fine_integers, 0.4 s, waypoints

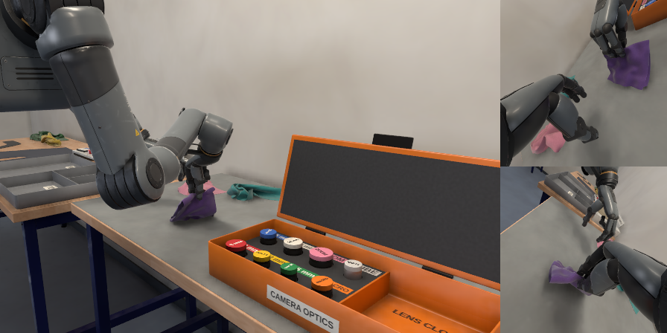R 465 2 87, 2 6 -100, 25 97 6, 0, tips 13 36 124, 24 53 125, 6 51 125, -14 43 56. L 488 189 94, 12 -9 -99, -74 65 -15, 68, tips 17 -4 123, 27 -89 125, 6 -89 125, -13 -40 67. Camera -159 -885 397, 67 71 -21, 73 -68 0
46507,247,8694,3888,30989,918,10,1326,3572,12377,2402,5332,12539,560,5131,12480,-1355,4277,5645,48813,18923,9392,-12696,27931,-2043,6798,1705,-435,12333,2737,-8854,12469,560,-8911,12460,-1306,-3986,6702

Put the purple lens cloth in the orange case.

45349,-2159,15710,5366,30710,1111,0,1871,5482,11768,2319,4310,12131,560,4291,12066,-1345,4281,5637,48751,18964,9341,-12703,27925,-2047,6815,1715,-421,12332,2716,-8876,12468,560,-8931,12462,-1324,-3985,6713
